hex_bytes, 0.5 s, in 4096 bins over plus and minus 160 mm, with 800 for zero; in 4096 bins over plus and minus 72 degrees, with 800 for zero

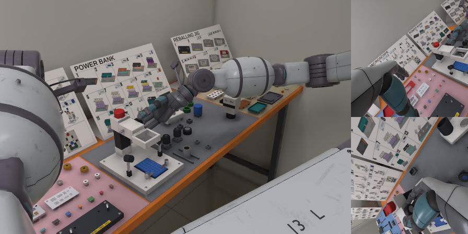R -125 468 856, -66 1 -75, -37 86 35, 37, tips 21 29 153, 30 85 154, 6 87 154. L -297 384 565, 0 100 0, 48 0 -88, 119, tips 22 14 152, 30 -130 154, 6 -130 154. Base. Camera 608, -1 47 88, 100 2 0

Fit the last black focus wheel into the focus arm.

7F87EB6937EF7D77EDA2980C8148007F981E80A8007F38009547628048008027A21C58007808107FF885811800882800800800800
